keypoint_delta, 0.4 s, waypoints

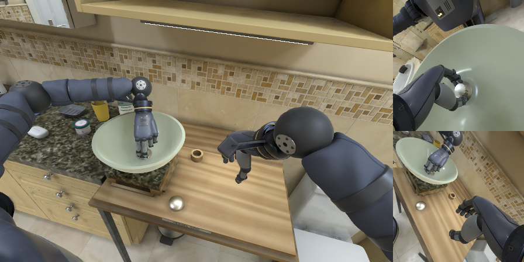R 116 349 300, 0 100 1, -29 -1 96, 47, tips 15 15 124, 21 78 125, 4 78 125, -13 79 122, -27 80 110. L -158 488 485, 0 100 0, -24 0 97, 34, tips 16 -22 124, 25 -70 125, 7 -70 125, -10 -43 55, -23 -42 50. Camera 1481, 5 62 78, 100 -7 0

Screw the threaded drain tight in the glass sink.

R499500500502500496499500504t500499500i500500500m500500500r500500500l500500500 L499499499462501488540501514t500505500i499494500m500495500r500501504l501502506
